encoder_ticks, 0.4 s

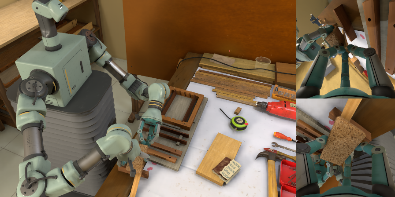R joints 61 58 -52 115 -118 106 19, 437 -230 85, 2 41 -91, -100 0 -2, 56, tips 0 -53 146, 20 19 143, -20 19 143. L joints 43 3 -37 98 -138 92 122, 472 -161 95, 0 -88 -48, 0 48 -88, 2, tips 0 13 147, 6 -5 144, -5 -5 145. Torso joints 263. Base. Camera 668 -801 911, -21 73 -65, 96 27 -1
2747,2704,1454,3354,701,3259,2261,56,0,-53,146,20,19,143,-20,19,143,2536,2077,1630,3164,473,3093,3431,2,0,13,147,6,-5,144,-5,-5,145,263,0,0,2048

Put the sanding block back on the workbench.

2772,2675,1431,3286,695,3269,2219,41,0,-31,143,13,7,139,-14,8,140,2537,2076,1629,3166,472,3094,3433,2,0,-3,138,-8,5,134,10,6,133,263,0,0,2048
